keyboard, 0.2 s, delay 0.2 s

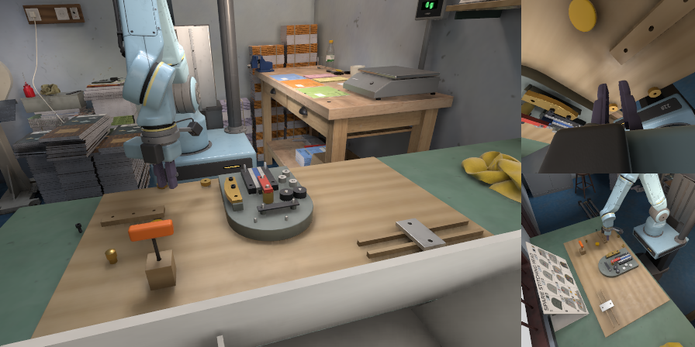R -194 268 522, 1 100 0, -95 0 30, 15. Camera 349, -2 44 90, 100 4 0

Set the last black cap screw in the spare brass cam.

> a34 f4 s9 q21
